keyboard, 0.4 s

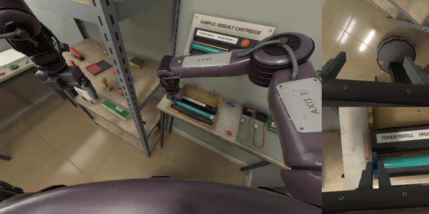R 82 526 458, 20 91 35, 87 0 -50, 9. L -310 337 298, 0 100 0, 100 0 -1, 110. Base. Camera 1450, 0 80 59, 100 0 0

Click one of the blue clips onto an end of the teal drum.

R> a2 f5 w1 x9
